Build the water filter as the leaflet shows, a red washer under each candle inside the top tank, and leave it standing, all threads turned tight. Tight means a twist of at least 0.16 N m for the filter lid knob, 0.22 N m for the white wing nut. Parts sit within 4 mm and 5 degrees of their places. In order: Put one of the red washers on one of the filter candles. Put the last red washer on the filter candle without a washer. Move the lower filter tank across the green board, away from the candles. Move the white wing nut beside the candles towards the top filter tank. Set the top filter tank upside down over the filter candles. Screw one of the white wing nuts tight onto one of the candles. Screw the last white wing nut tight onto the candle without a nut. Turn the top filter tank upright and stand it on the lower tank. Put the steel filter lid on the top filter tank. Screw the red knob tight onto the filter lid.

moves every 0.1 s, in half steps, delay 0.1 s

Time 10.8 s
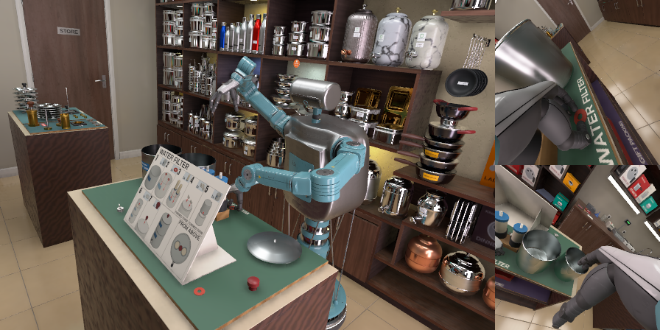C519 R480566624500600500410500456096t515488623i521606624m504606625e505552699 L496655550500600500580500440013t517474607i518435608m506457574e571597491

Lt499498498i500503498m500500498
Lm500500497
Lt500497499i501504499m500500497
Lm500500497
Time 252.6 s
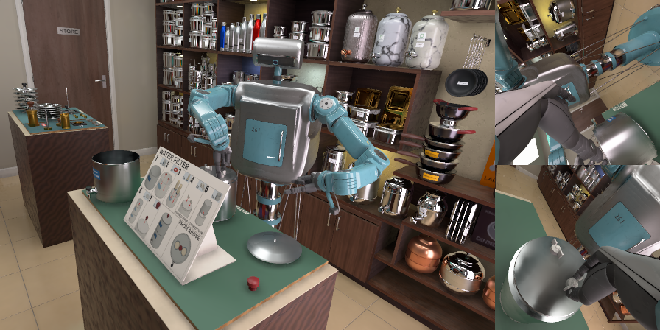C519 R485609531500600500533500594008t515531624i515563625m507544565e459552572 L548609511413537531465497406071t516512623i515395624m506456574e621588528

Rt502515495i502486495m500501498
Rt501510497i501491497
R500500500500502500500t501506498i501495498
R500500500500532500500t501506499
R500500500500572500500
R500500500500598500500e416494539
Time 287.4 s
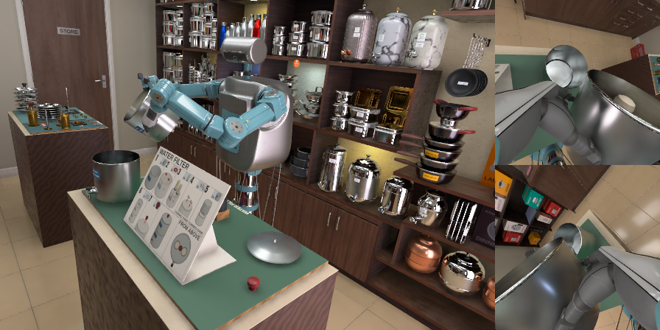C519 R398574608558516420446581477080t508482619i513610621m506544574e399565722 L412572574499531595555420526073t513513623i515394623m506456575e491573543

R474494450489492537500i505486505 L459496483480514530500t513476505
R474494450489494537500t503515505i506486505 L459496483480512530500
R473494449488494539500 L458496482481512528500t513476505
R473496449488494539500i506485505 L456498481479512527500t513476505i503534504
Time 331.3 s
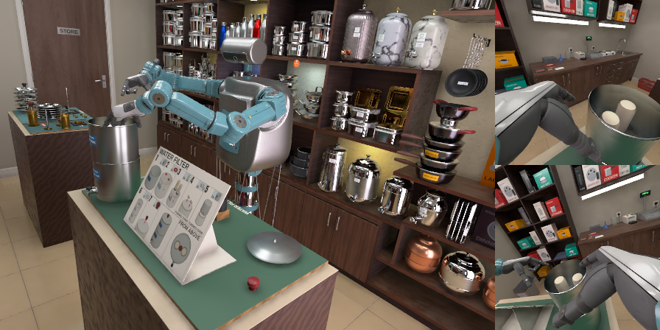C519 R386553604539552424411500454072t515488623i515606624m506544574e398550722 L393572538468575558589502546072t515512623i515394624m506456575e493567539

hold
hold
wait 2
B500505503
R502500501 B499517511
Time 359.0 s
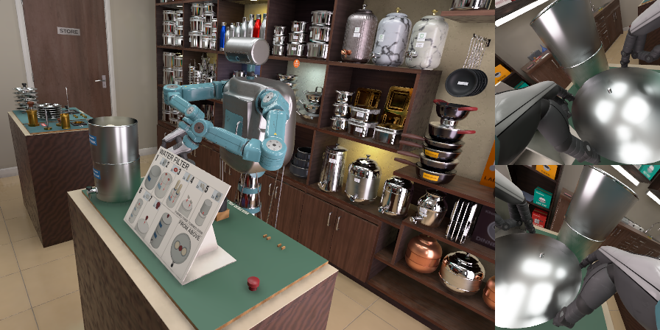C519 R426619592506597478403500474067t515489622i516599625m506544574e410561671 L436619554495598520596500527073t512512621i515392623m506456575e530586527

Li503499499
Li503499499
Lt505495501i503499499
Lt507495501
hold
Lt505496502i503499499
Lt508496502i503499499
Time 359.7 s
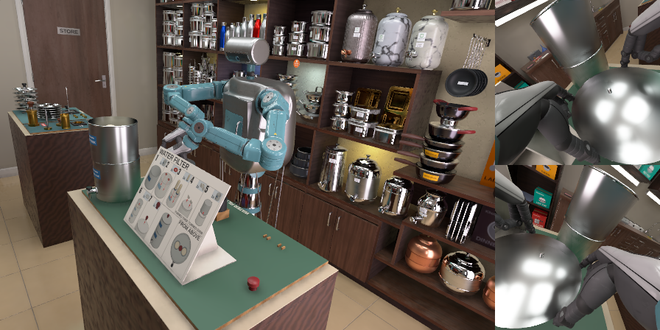C519 R426619592506597478403500474067t515489622i516599625m506544574e410561671 L436619554495598520596500527073t512512621i515392623m506456575e530586527

Lt508496501i503499499
Lt507495501
hold
Lt507496502
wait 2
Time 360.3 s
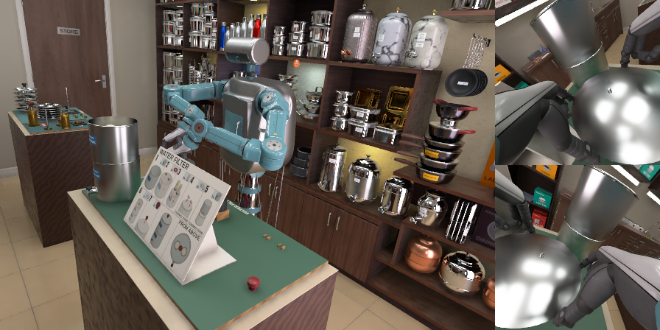C519 R426619592506597478403500474067t515489622i516599625m506544574e410561671 L436619554495598520596500527073t512513621i515392623m506456575e530586527

Lt507495501i503498499
hold
hold
Lt505495502
Lt507496502
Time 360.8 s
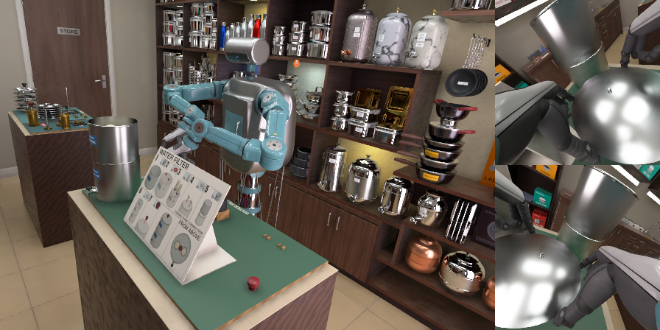C519 R426619592506597478403500474067t515489622i516599625m506544574e410561671 L436619554495598520596500527073t512512621i515392623m506456575e530586527

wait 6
Li503499499
Lt505495501i503499499
Lt507495501i503499499
hold
R506484494 L497484510i503499499
R506462494 L499462511i503499499
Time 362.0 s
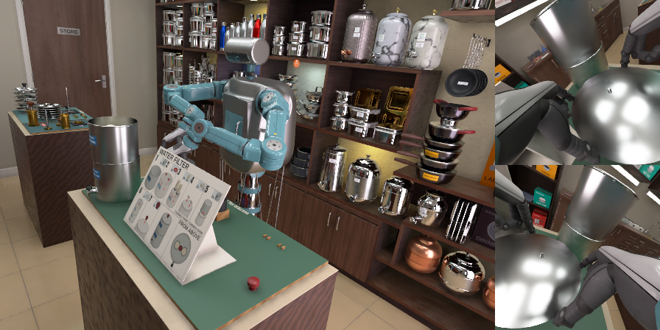C519 R426619592506597478403500474067t515489622i516599625m506544574e410561671 L436619554495598520596500527073t512512621i515392623m506456575e530586527

R506434497 L501434512i503499499
R509412500 L504412514i503499499
R511398501 L507400517i503499499
R513396505 L508396520
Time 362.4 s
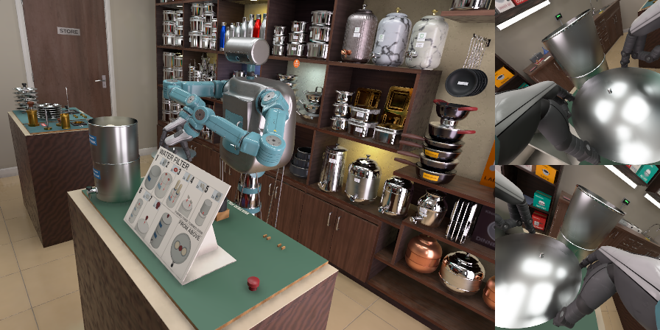C519 R426605592506597478403500474067t515489622i515599625m506544574e409554671 L437604555495598520596500527073t512512621i515392623m506456575e527581525

R510396507 L507396522502500501500t506495502i503499499
R504398509498496499500 L501396523t508496502
R492400507498494499500 L488400523500498500500
R473406504500494500500 L474406520500498500500
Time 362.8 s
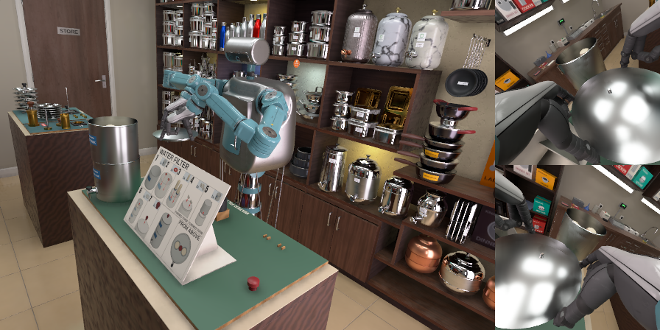C519 R427584595506597477404500473067t515490622i515599625m506544574e409542674 L438583558494598520596500528073t512513621i515392623m506456575e521573523

R451418499500494500500 L452418513502496501500
R432434491498492499500 L433434507502496501500
R418450484 L419450500500496500500t505495502
R410464477498494499500 L411464493t506495501i504498499
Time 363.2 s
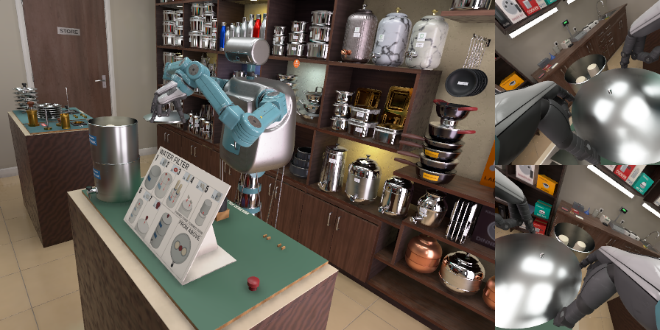C519 R415568595507597478405500470067t514490622i515599625m506544574e408535680 L427568559494598520595500531074t512513621i515393623m506456575e506565526

R408472474497494501500 L406474489499498502500t508495501i504498499
R407478471497494501500 L405480488501498503500t506495501i504498499e434476540
R405484470 L404482485501498503500e434474544
R406486468499496502500 L402484484501498503500
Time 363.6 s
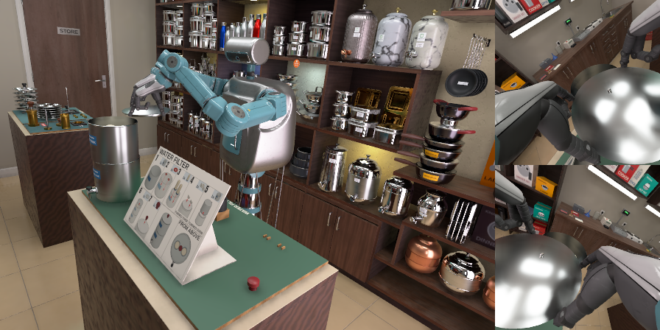C519 R395563591509597478405501467067t514490622i515599625m506544574e408534681 L408563555494598520594499533073t512512621i515392623m506456575e492559533

R408490465499496502500 L404488481499498502500t508496502
R409490463496496503500 L403490478t503495501
R420496467496496503500 L415496482i503499499
R440502473 L433500489t507496501
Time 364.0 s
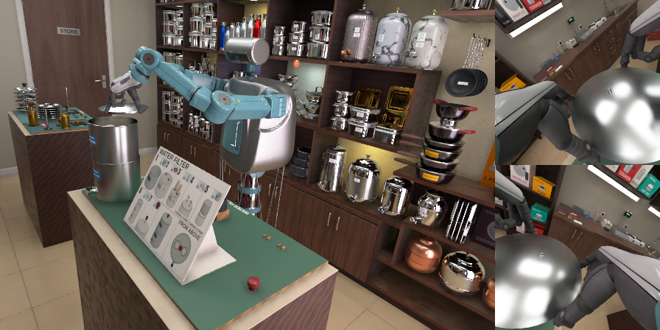C519 R375561585509597478406501466067t515489622i516599625m506544574e410535674 L388561549494598520594499535073t511512621i516392623m506456575e479550543

R466504479 L459502496
R489500487 L480500503i503500500
Lt506496502
Lt503495502
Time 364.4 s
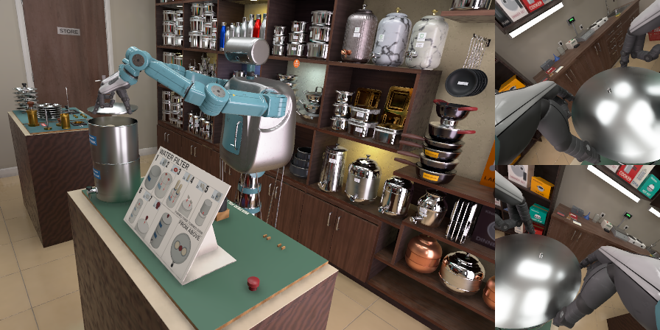C519 R367562583508597478406500465067t515489622i516598626m506544574e413535667 L381562547494598519594499535073t512512621i515392623m506456575e473545551

L498496508501500503500t507496502
Lt506496501
Lt508496501
Ri502492502 Lt503495501
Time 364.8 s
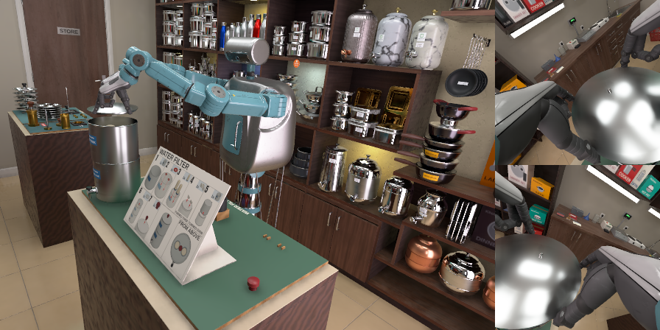C519 R367562582508597478406500465067t515489622i516598626m506544574e413535667 L382562547493598519593500536073t512512621i515392623m506456575e473545551

hold
Lt507496501
Lt508496502
hold
Lt506495502
Ri502493501 Lt503495501
hold
Lt507496501
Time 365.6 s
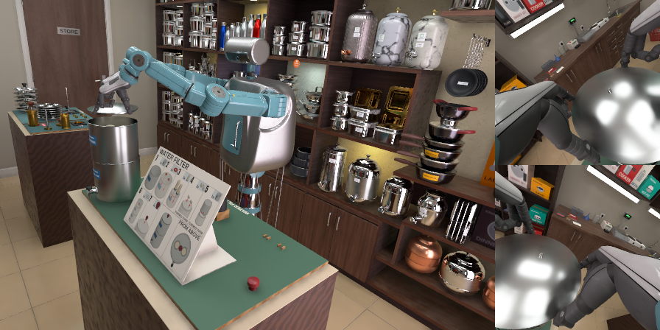C519 R367562582508597478406500465066t515489622i516598626m506544574e413535668 L382562547493598519593500536073t511512621i515392623m506456575e473545551

Lt508496502
hold
hold
Ri502492502 Lt506495501
Lt507495501
Lt506496501
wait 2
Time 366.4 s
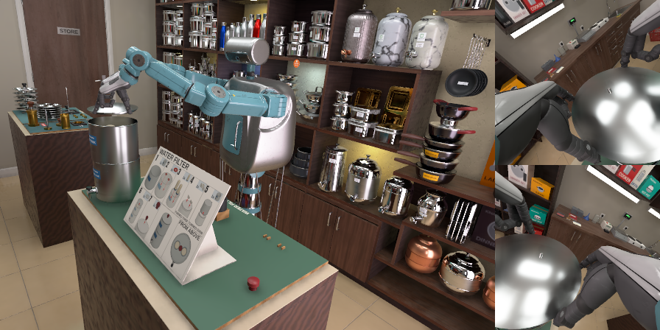C519 R367562583508597478406500465066t515490622i515598626m506544574e413535668 L382562547493598519593500536073t512513621i515392623m506456575e473545551

Lt505495502
hold
Lt507495501
Lt508496501
hold
Lt505496501
Lt507496502
Lt505495502
Lt507495502i503499499
Lt506495501i503499499
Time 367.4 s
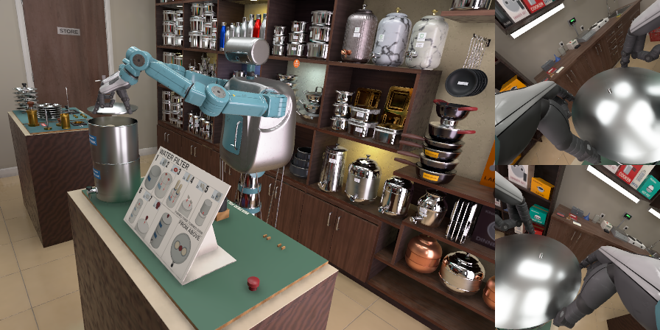C519 R367562583508597478406500465066t515490622i515598626m506544574e413535668 L382562547493598519593500536073t512512621i515392623m506456575e473545551

Lt503495501i503499499
Lt507496501
Lt507496501
Lt506496501
Lt507496501
Lt507496502
Lt506496502
Ri503493502
Li502499499
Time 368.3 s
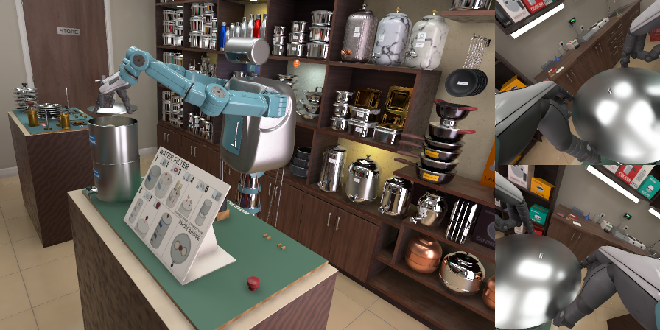C519 R367562583508597478406500465066t515490622i515598626m506544574e413535668 L382562547493598519593500536073t512513621i516392623m506456575e473545551

Li502499499
Lt507495501i502499499
Ri502493501
Ri502494501 Lt505495501i502499499
Lt507496501
Lt505496501
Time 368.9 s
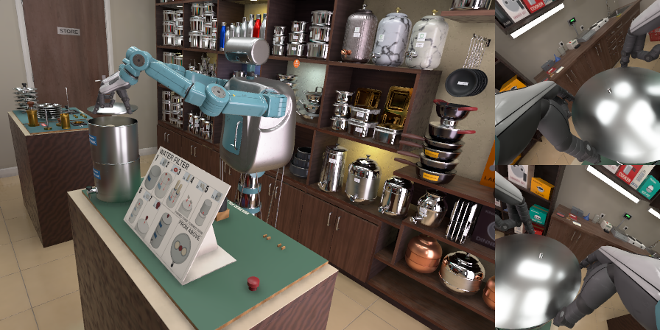C519 R367562583508597478406500465066t515490622i516599626m506544574e413535668 L381562547493598519593500535073t512512621i515392623m506456575e473545551

Lt507496502
Lt505495502
Lt507495502i503499500
Lt502495501
Lt507496501
Ri502493502 Li503501500
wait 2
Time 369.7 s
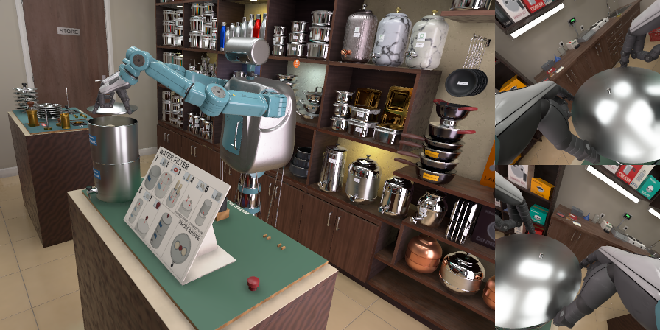C519 R367562582508597478406500465066t515490622i516599625m506544574e413535668 L382562547493598519593500536073t512512621i515391622m506456575e473545551

Lt505496502i503501500
Ri502493501 Lt502495502
Lt507495502i503500500
Ri502494501 Lt506495501
Lt508496501
hold
Ri502493502
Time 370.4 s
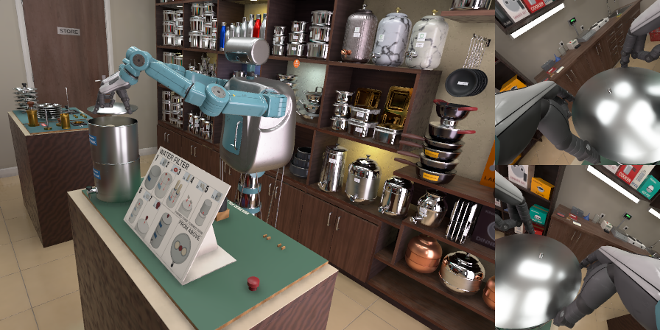C519 R367562583508597478406500465066t515490622i516598625m506544574e413535668 L381562547493598519593500536073t512513621i515393623m506456575e473545551

Lt505495502
Ri502492502 Lt507495502
Lt505495501i503499499
Lt507495501
Lt505495501
Lt507495502
Lt505495502
Ri502493502 Lt507495502
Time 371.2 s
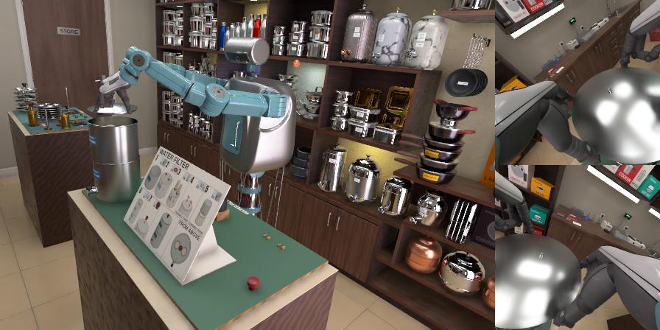C519 R367562583508597478406500465066t515490622i515598626m506544574e413535668 L381562547493598519593500536073t512513621i515393623m506456575e473545551

Ri502493501 Lt505495501
R506508494i502493501 L495504509499502502500t507495501
R506520494496498503500i502494501 L495514509498502504500t505495501i503499499
R504526493495498504500 L495522509497502505500t507496502
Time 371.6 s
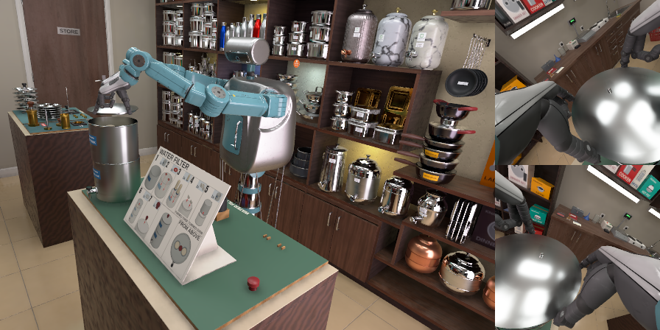C519 R368563583508597478406500465066t515490622i515598625m506544574e413536668 L381563547492598518594501535073t512512621i515393623m506456575e473546550

R503528495495500504500 L497526510497502505500t505495502
R506526494i503493502 L497524510t507495502
R507522495 L497520510t505495501i503498499
R506518494497498501500 L497516510499500502500
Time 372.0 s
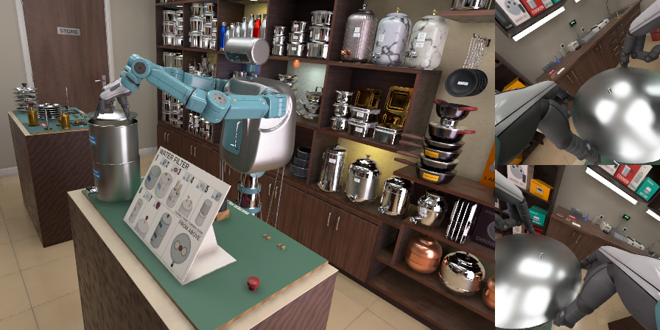C519 R367569583505597476406497466066t514490622i515599625m506544574e411539671 L381568547490598517594504535073t512512621i515392623m506456575e475551548

R506516494i503492502 L498516508t507496501
R506514492 L498514508
R506512492 L498510508502502501500t506496502i503499499
R506510494 L498508508i503499499
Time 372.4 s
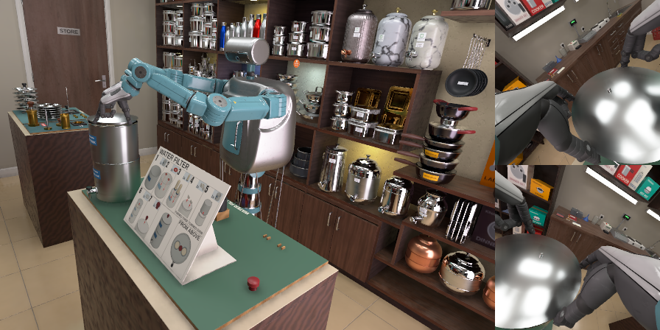C519 R367572583505597475406496465066t515490622i516598626m506544574e410541672 L381572547490598516593504536073t512513621i515392623m506456575e476553547

R506508494 L497508510t505495502i503499499
R506512492 L495508509t507495501i503499499
R506512492i502493501 L496508507i503499499
R506510492 L496506507i503499499
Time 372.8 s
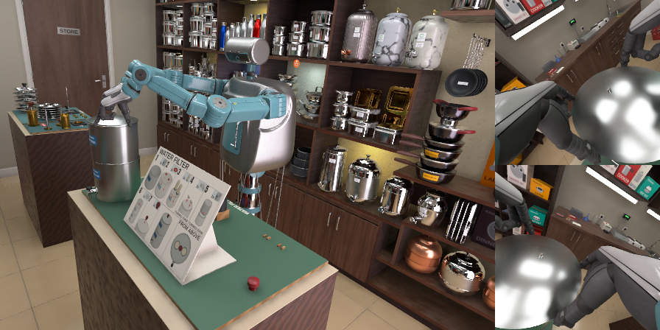C519 R367574583505597475406496466066t515490622i516598626m506544574e409542672 L381574547490598516593504535073t513512621i516392623m506456575e476555547

R507506490
hold
Lt504495501i502499499
Ri503492502 Lt504495502i502499499
Lt506496502i502499499
Lt506496502
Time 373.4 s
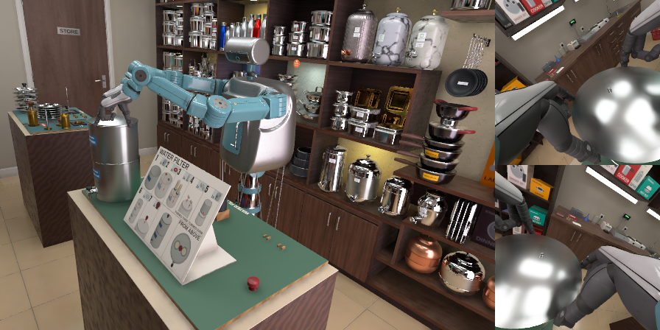C519 R367575583505597475406496466066t515490622i515598625m506544574e409543673 L381574547489598516593504535073t513512621i516392623m506456575e476555546

Lt502495501
Lt505495501
Lt507496501
Li502499499
Li501499499
Lt505495501
Lt506495502i501500499
Lt505495501
Lt507496502
Lt505496501i502499499
Lt507496501
